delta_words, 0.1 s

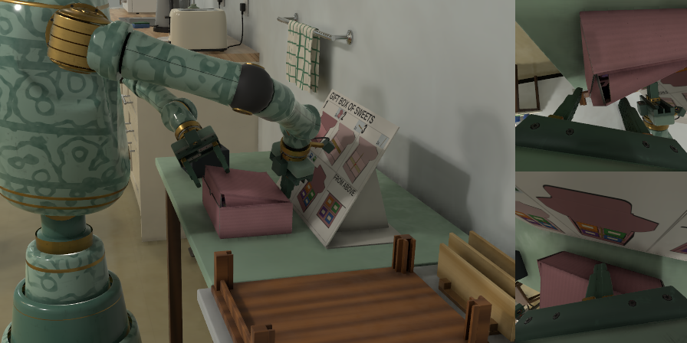R 74 572 1646, -12 93 35, 54 36 -76, 0. L -104 536 1673, 43 53 -73, 88 -41 22, 66. Base. Camera 1412, 0 30 95, 100 -1 0

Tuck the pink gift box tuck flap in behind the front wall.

R right 0 L left 1 down 3 tipleft 1 close 1 B500500500
